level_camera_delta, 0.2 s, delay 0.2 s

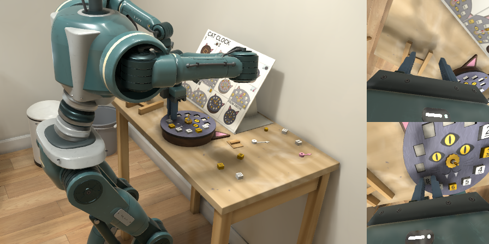R -11 680 1315, 0 100 -1, 51 -1 -86, 17. L -59 640 1516, -1 100 -1, 84 0 -55, 60. Base. Camera 1519, 2 47 88, 100 -4 0

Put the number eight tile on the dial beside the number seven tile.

R500500500500500500515
